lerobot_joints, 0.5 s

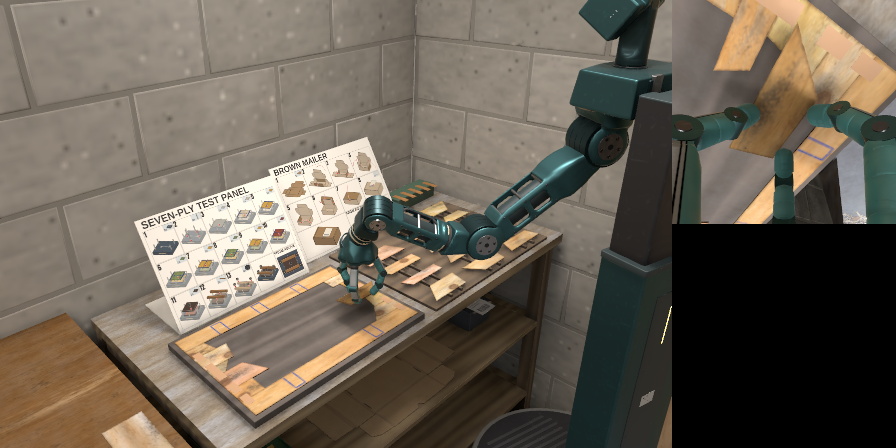R joints -72 45 73 -30 -95 -132, 293 506 79, -6 -2 -100, -96 -27 6, 46, tips 0 -33 152, 27 16 151, -26 15 151. Torso joints 605. Base. Camera -765 1122 867, 80 -42 -44, -48 -88 -3
{"j1.pos": -72.1, "j2.pos": 45.1, "j3.pos": 72.6, "j4.pos": -29.9, "j5.pos": -94.6, "j6.pos": -132.3, "grip.pos": 31, "thumb_x.pos": 0.0, "thumb_y.pos": -32.7, "thumb_z.pos": 152.0, "index_x.pos": 27.3, "index_y.pos": 15.8, "index_z.pos": 151.0, "middle_x.pos": -26.1, "middle_y.pos": 15.0, "middle_z.pos": 151.2, "t1.pos": 604.7, "forward.pos": 0.0, "left.pos": 0.0, "turn_left.pos": 0.0}

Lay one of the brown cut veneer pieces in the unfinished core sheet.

{"j1.pos": -78.1, "j2.pos": 46.9, "j3.pos": 63.6, "j4.pos": -31.5, "j5.pos": -91.3, "j6.pos": -123.9, "grip.pos": 29, "thumb_x.pos": 0.0, "thumb_y.pos": -30.6, "thumb_z.pos": 151.8, "index_x.pos": 26.6, "index_y.pos": 15.2, "index_z.pos": 151.0, "middle_x.pos": -24.7, "middle_y.pos": 14.0, "middle_z.pos": 150.6, "t1.pos": 604.7, "forward.pos": 0.0, "left.pos": 0.0, "turn_left.pos": 0.0}
